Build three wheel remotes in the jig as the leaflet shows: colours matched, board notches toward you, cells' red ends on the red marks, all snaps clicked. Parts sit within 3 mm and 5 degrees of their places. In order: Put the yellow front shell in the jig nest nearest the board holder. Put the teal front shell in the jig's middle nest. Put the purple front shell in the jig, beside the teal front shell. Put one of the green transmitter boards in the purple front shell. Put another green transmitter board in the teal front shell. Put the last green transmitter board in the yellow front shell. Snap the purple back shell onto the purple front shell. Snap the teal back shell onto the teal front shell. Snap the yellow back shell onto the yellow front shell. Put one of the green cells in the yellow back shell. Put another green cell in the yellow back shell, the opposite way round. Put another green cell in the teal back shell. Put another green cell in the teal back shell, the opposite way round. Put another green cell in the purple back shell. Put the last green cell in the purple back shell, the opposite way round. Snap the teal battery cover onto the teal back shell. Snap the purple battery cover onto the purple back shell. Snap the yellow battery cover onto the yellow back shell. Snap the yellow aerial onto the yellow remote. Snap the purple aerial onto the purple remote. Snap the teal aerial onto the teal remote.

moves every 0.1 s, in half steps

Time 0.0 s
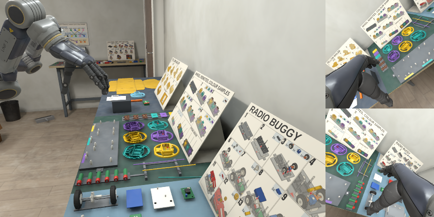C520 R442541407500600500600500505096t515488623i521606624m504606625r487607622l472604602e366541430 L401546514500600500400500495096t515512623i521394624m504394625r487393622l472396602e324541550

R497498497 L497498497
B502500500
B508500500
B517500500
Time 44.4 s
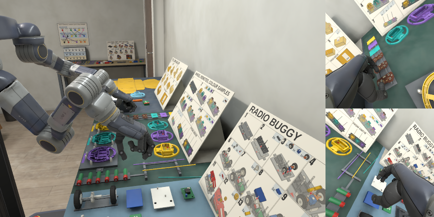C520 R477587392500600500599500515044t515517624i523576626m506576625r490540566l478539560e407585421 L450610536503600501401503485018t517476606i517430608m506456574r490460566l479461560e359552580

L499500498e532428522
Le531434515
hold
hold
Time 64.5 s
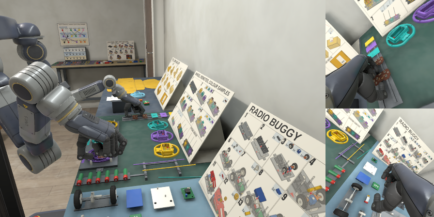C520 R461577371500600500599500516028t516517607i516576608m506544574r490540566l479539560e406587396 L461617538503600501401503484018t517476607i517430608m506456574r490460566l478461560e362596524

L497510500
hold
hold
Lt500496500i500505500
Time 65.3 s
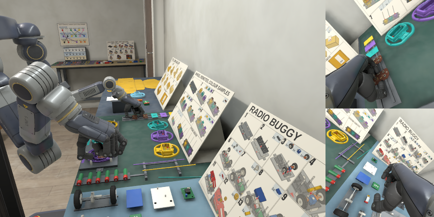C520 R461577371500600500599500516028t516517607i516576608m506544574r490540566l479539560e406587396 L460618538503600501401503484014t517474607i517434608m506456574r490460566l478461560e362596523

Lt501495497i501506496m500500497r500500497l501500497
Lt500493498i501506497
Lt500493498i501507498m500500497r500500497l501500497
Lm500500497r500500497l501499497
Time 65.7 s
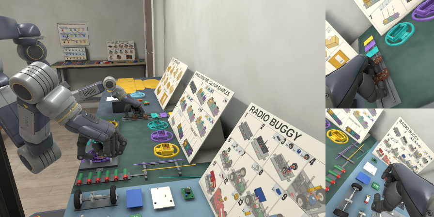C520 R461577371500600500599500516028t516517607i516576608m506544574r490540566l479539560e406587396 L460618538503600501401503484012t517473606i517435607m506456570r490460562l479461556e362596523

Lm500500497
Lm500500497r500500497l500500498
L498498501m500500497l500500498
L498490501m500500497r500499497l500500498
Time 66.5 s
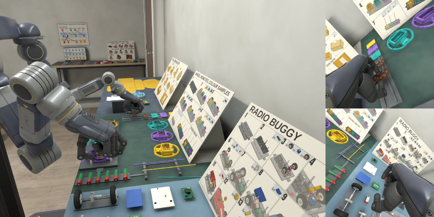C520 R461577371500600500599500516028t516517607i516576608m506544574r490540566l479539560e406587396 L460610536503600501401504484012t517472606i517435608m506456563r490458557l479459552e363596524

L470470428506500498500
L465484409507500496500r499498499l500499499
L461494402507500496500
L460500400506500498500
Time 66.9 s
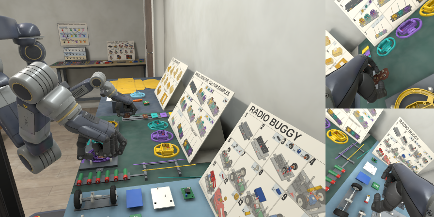C520 R460577371500600500599500516028t516517607i516576608m506544574r490540566l479539560e406587396 L452608516506600506401507485012t517472606i517435608m506455563r490457556l478458551e357597518

L460500400506502498500
L461500402507502496500
L461500402507500496500
L460500400506500498500
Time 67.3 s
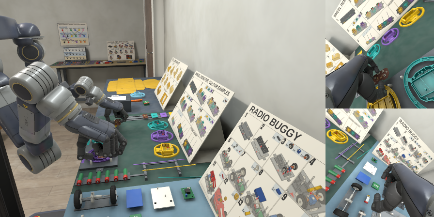C520 R461577371500600500599500516028t516517607i516576608m506544574r490540566l479539560e406587396 L444608494509599512402510485012t517472606i517435608m506455563r490457556l478458550e352598515

L461500402506500498500
L463506408506500498500
L465510416506500498500
L472514437504500499500
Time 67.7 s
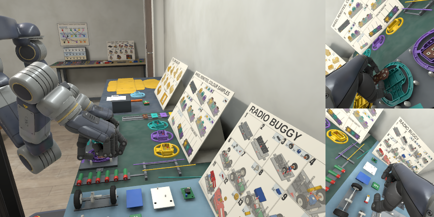C520 R461577371500600500599500516028t516517607i516576608m506544574r490540566l479539560e406587396 L437609475511598516402513486012t517472606i517435608m506455563r490457556l478458550e357597516

L483516459504502499500
L490510479
hold
L497500503498500501500
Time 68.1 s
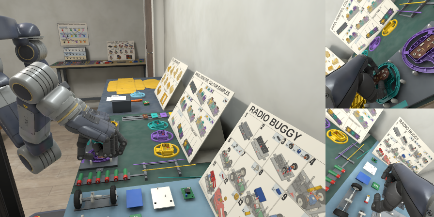C520 R461577371500600500599500516028t516517607i516576608m506544574r490540566l479539560e406587396 L435611471511598518402514487012t517472606i517435608m506455563r490457556l478458550e360597516

hold
hold
L497500503503498500500e511498504
L498504504504498502500e514498504
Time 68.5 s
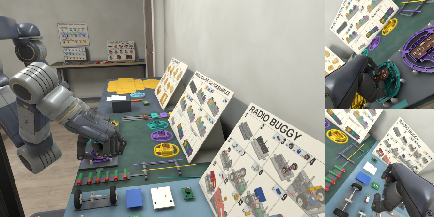C520 R461577371500600500599500516028t516517607i516576608m506544574r490540566l479539560e406587396 L435611471510598519402513486012t517472606i517435608m506455563r490457556l478458550e361597516

L498506504e505500503
L497508503
L497506500
L496502498t500496499i501506498
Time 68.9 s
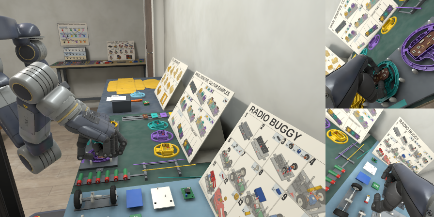C520 R461577371500600500599500516028t516517607i516576608m506544574r490540566l479539560e406587396 L435613471510598519402512486012t517472606i517434608m506455563r490457556l478458550e361597516

Lt500499499i500502499
L497498500t500501500i500499500
Lt500502500i500498500
Lt500504501i500497500
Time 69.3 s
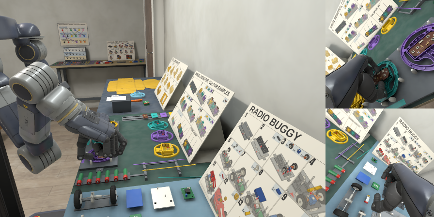C520 R461577371500600500599500516028t516517607i516576608m506544574r490540566l479539560e406587396 L435613471510598519402512486015t517474607i517432608m506455563r490457556l478458550e361597516

hold
Lt500502500
hold
Lt499501499
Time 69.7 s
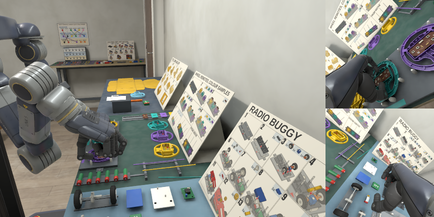C520 R461577371500600500599500516028t516517607i516576608m506544574r490540566l479539560e406587396 L435613471510598519402512486019t517477606i517430608m506455563r490457556l478458550e361597516

hold
Lt500499500m500501503r500502502l500501502
Lm500501507r500501504l500501503
Lm500501507r500502507l501502506
Lm500500506l500501504
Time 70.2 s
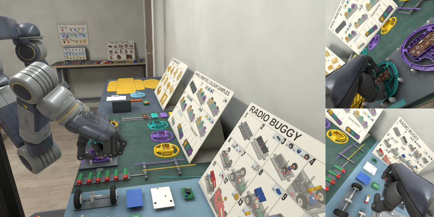C520 R461577371500600500599500516028t516517607i516576608m506544574r490540566l479539560e406587396 L435613471510598519402512486017t517476606i517430608m506457570r490459561l478460555e361597516

Li500500499m500500504r500500504l500500502
Lm500500503r500500502l500500502
L497500503t500501500r500500502
hold
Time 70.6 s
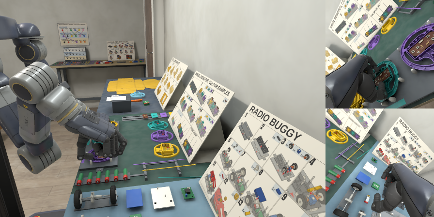C520 R461577371500600500599500516028t516517607i516576608m506544574r490540566l479539560e406587396 L435613471510598519402512486017t517476606i517430607m506457574r490459564l478460558e361597516

Lr500500502l501500501
Lr500501501l501500501
hold
L498492501502500499500l500500501
L498478501
L504466507
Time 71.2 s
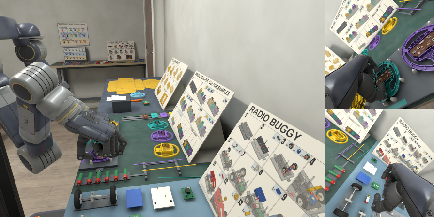C520 R461577371500600500599500516028t516517607i516576608m506544574r490540566l479539560e406587396 L435611471510597520402513486018t517476606i517430607m506457574r490460566l478460559e362597516

L510460518
L521464540497500503500
L535476565494500502500
L543488581493500501500
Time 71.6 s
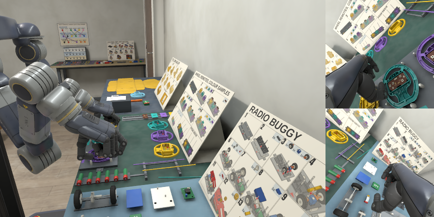C520 R461577371500600500599500516028t516517607i516576608m506544574r490540566l479539560e406587396 L440604479509598518402512486018t517476606i517430607m506457574r490460566l478460559e364596517

L546496587493500501500
L548498590493500501500
L550500589494500502500
L548498588494500502500
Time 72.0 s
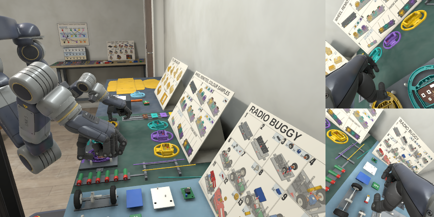C520 R461577371500600500599500516028t516517607i516576608m506544574r490540566l479539560e406587396 L450604498507599513401509486018t517476606i517430607m506457574r490460566l478460559e362597519

L548498588493500501500
L547498589493500501500
L547498589493500501500
L548498588493500501500
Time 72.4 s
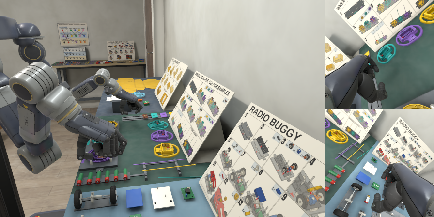C520 R461577371500600500599500516028t516517607i516576608m506544574r490540566l479539560e406587396 L461603517505600507401507485018t517476606i517430607m506457574r490460566l478460559e367595524

L548500588493500501500e536480543
L546508584493500501500
L541520576494500502500
L531528558496500501500
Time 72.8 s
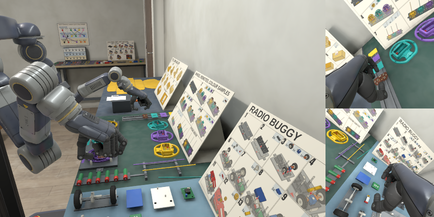C520 R461577371500600500599500516028t516517607i516576608m506544574r490540566l479539560e406587396 L471606535503600502401504485018t517476606i517430607m506457574r490460566l478460559e374591532

L520528538
L510520521
L502508509
hold
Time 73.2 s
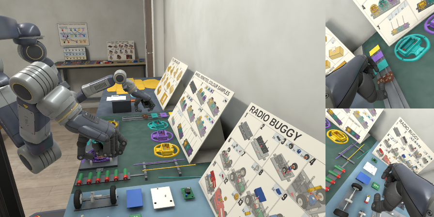C520 R461577371500600500599500516028t516517607i516576608m506544574r490540566l479539560e406587396 L475610541504600501401504485018t517476606i517430607m506457574r490460566l478460559e375590533

L497500500
hold
hold
hold
L497498497
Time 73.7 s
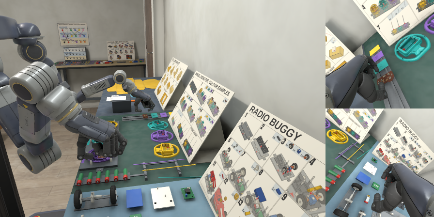C520 R461577371500600500599500516028t516517607i516576608m506544574r490540566l479539560e406587396 L474610541504600501401504485018t517476606i517430607m506457574r490460566l478460559e375590533

hold
hold
hold
L498512501498498501500
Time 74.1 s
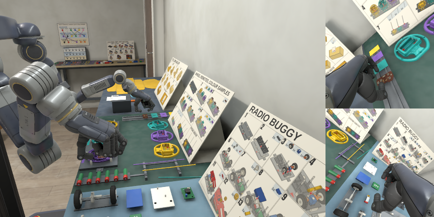C520 R461577371500600500599500516028t516517607i516576608m506544574r490540566l479539560e406587396 L474610540504600501401504485018t517476606i517430607m506457574r490460566l478460559e375590533

L498526504
L498528501
L498522501499500498500
L497518500
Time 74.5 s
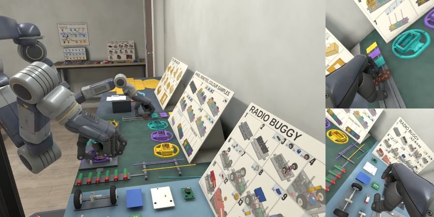C520 R461577371500600500599500516028t516517607i516576608m506544574r490540566l479539560e406587396 L474616541503600500401503484018t517476606i517430607m506457574r490460566l478460559e374591532

L498516501
L498510501
hold
hold
Lt500496500i500504500
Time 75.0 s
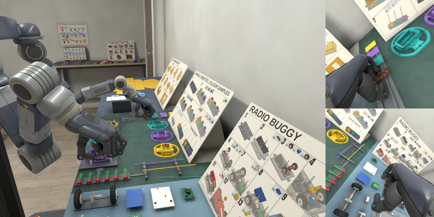C520 R461577371500600500599500516028t516517607i516576608m506544574r490540566l479539560e406587396 L474618541503600500401503484018t517476606i517430607m506457574r490460566l478460559e373592531

Lt500495500
Li500504501
Lt500501500i500501500
Lt500499499i500503499m500500499r500500499l501500499
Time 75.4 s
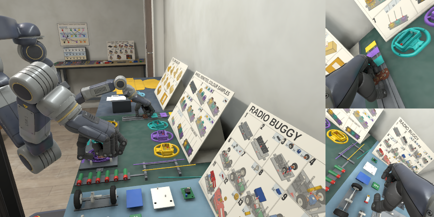C520 R461577371500600500599500516028t516517607i516576608m506544574r490540566l479539560e406587396 L474618541504600500401504484014t517474607i517433608m506457574r490460566l478460559e373592531

Lt501496498i501505497m500500497r500500497l501500497
Lt501494497i501506497
Lt501495498m500500497r500500497l501500497
Lt500494498i501507498m500500497r500500497
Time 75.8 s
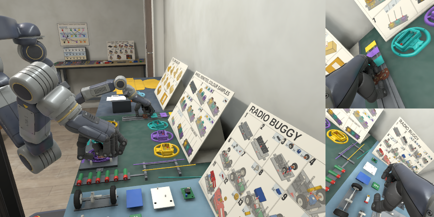C520 R461577371500600500599500516028t516517607i516576608m506544574r490540566l479539560e406587396 L474618541503600500401503484012t518472605i518434607m506457570r490460562l479460556e373592531

Lt500494499m500500497l500500498
Lm500500497r500500497l500500498
Lm500500497l500500498
L497498500m500500497r500499497l500499498
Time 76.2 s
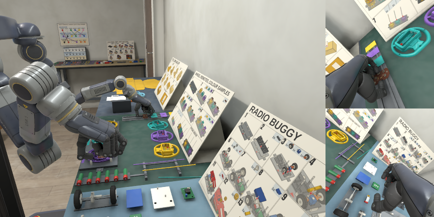C520 R461577371500600500599500516028t516517607i516576608m506544574r490540566l479539560e406587396 L474618541503600500401503484012t517472606i517434607m506456566r490460559l479460553e373592531

L497490500
L497480500m500499498l500499498
L495468497
L488460489m500499498r500499499l500499499
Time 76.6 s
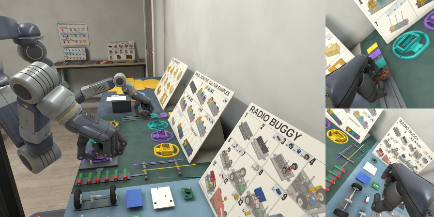C520 R461577371500600500599500516028t516517607i516576608m506544574r490540566l479539560e406587396 L474613540503600500401503484012t517472606i517434607m506456564r490459557l478459551e374591532

L468462475504500499500
L445468457506500498500
L428480443507500496500r500498499
L420492437509500495500
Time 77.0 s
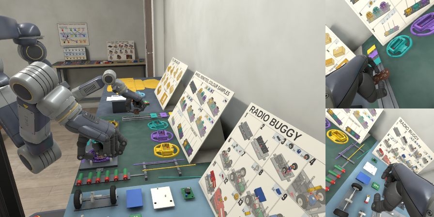C520 R461577371500600500599500516028t516517607i516576608m506544574r490540566l479539560e406587396 L462608530506600505401507484012t517472606i517434607m506455563r490458556l478458551e366595526

L417500434510500497500
L417500434509500498500
L417500434509500498500
L419502435509502498500
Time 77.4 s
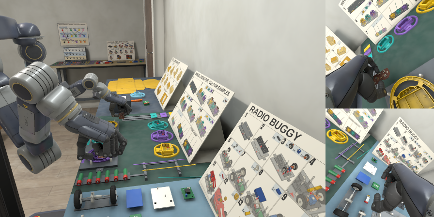C520 R461577371500600500599500516028t516517607i516576608m506544574r490540566l479539560e406587396 L444607516509599512402511485012t517472606i517434607m506455563r490457556l478458551e349598512

L424508439507502496500
L430512446507500496500
L445516457506500498500e427478457
L464516473504500499500e448482470
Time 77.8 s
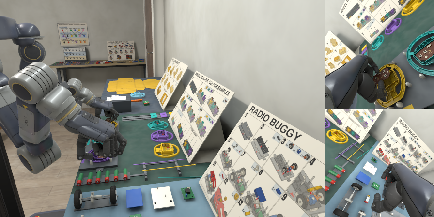C520 R460577371500600500599500516028t516517607i516576608m506544574r490540566l479539560e406587396 L431610505511598517402514486012t517472606i517434607m506455563r490457556l478458551e329594501

L484510487e476490487
hold
hold
hold
L496500501
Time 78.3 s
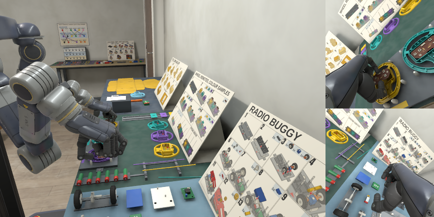C520 R461577371500600500599500516028t516517607i516576608m506544574r490540566l479539560e406587396 L430611504511598517402514486012t517472606i517434607m506455563r490457556l478458551e326592499

hold
L497500503
L497502505497498497500
L497504505497496497500
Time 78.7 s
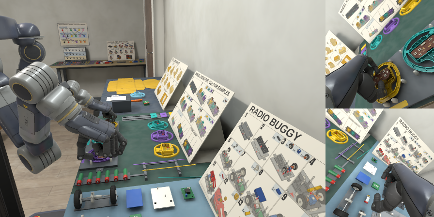C520 R461577371500600500599500516028t516517607i516576608m506544574r490540566l479539560e406587396 L430611505512598517402514485012t517472606i517434607m506455563r490457556l478458551e325592498

L498506504
L497508500
L496504498
L496500498t500497499i500504499
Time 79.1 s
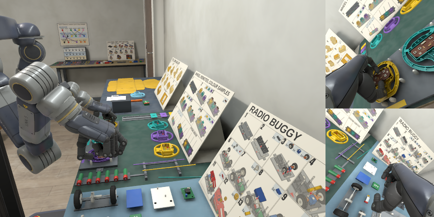C520 R461577371500600500599500516028t516517607i516576608m506544574r490540566l479539560e406587396 L430613505512598516402515484012t517472606i517434607m506455563r490457556l478458551e324591497

Lt500500499i500501500
L497500500t500502500i500499500
Lt500503500i500497499
Lt500504500
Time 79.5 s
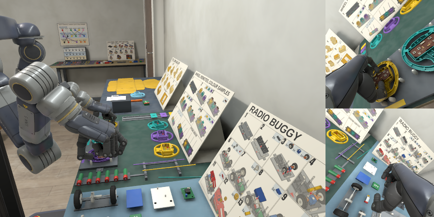C520 R461577371500600500599500516028t516517607i516576608m506544574r490540566l479539560e406587396 L429613505512598516402515484015t517474606i517433608m506455563r490457556l478458551e324591497

Lt500502500i500497500m500501503r500501502l500501501
Lm500501507r500503503l500500503
Lm500502507r500502506l500501503
Lm500500505
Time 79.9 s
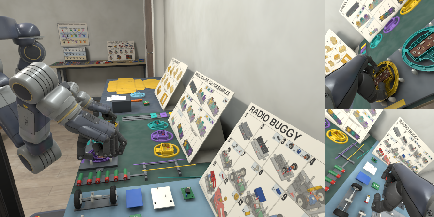C520 R461577371500600500599500516028t516517607i516576608m506544574r490540566l479539560e406587396 L429613505512598516402515484017t517476606i517430607m506457569r490460559l478459554e324591497

Ll500500502
Lr500500502l500500502
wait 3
Ll501501501
hold
hold
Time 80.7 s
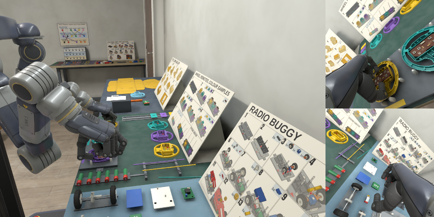C520 R461577371500600500599500516028t516517607i516576608m506544574r490540566l479539560e406587396 L429613505512598516402515484018t517476606i517430607m506456571r490460563l479460557e324591497

R505502525 L498486504499500498500
R514508551 L501470507t499504500i499496500m500500501l500500501
R522512576500502500500 L506460516498500501500m500500502r500500501
R527514587 L512458529497500503500m500500503r500500502l500500502
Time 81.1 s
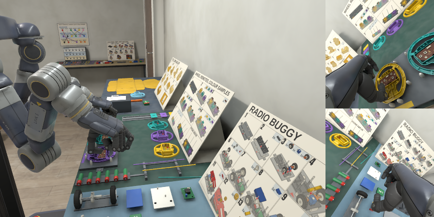C520 R465579383500600500599500515028t516517607i516576608m506544574r490540566l479539560e404589401 L430606507512598515402514484023t516480606i516427608m506456572r490460564l478460558e327593499

R531516595500502500500 L520460551495500504500
R531516595 L528464573494502505500
R531516595 L534466586491502505500r500500501l500501501
R531516595500502497500 L537470589491500505500
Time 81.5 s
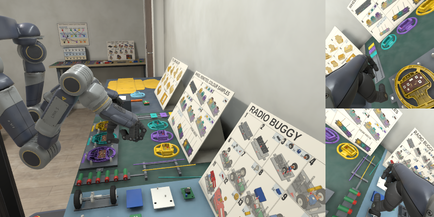C520 R472583403500600500599500514028t516517607i516576608m506544574r490540566l479539560e400591407 L437599523508599510402510484024t516480606i516426607m506456574r490460566l478461559e343597508

R531516595 L537470589492500506500
R531516595 L536470588492502506500
R531516595502502499500 L536470588494502505500
R531516595 L536470588494500505500
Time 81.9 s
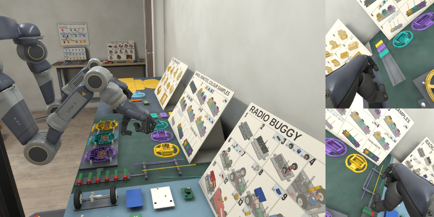C520 R479587424500600500599499512028t516517607i516576608m506544574r490540566l479539560e399591413 L445593542504600505401504485024t516480606i516426607m506456574r490460566l478461560e361596524

R531516595 L535472584493500504500
R531516595499502498500 L531474576493500504500
R531516592 L524480559495500504500
R531516592502502499500 L515486540497500503500e521480537
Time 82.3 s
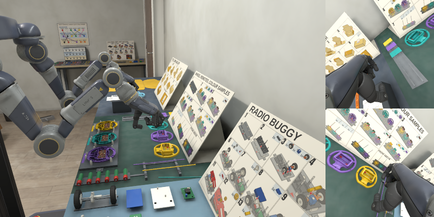C520 R486591445500600499599500511028t516517607i516576608m506544574r490540566l479539560e403588419 L451588557500600500401500485024t516480606i516426607m506456574r490460566l478461560e372590537

R531516592 L507492520
R530516593500502497500
R530520590
R529528586
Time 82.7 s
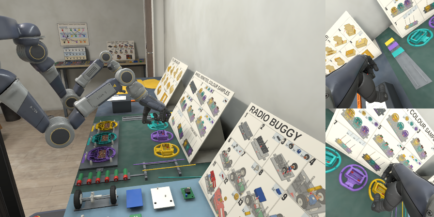C520 R493595465501600499600499510028t516517607i516576608m506544574r490540566l479539560e408584426 L452588559500600500401500485024t516480606i516426607m506456574r490460566l478461560e373589539

R524542571502502499500
R518554555
R513550536
R505536522
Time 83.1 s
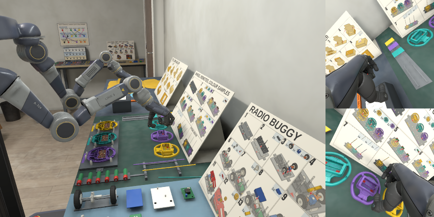C520 R497606477501600500600499509028t516517607i516576608m506544574r490540566l479539560e410581431 L452588559500600500401500485024t516480606i516426607m506456574r490460566l478461560e373589539

R501520507
hold
hold
hold
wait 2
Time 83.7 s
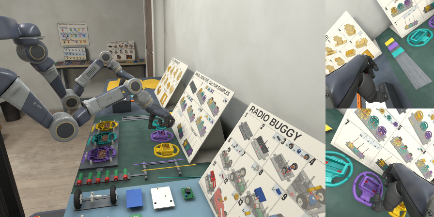C520 R497608478502600500600498509028t516517607i516576608m506544574r490540566l479539560e409581431 L452588559500600500401500485024t516480606i516426607m506456574r490460566l478461560e373589539

R500498494 L499498496
hold
hold
hold
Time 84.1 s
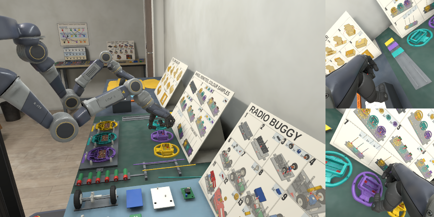C520 R497608477502600500600498509028t516517607i516576608m506544574r490540566l479539560e409581431 L452588558500600500401500485024t516480606i516426607m506456574r490460566l478461560e373589539

R497514497
R497530497
R497532497502502499500
R500524497
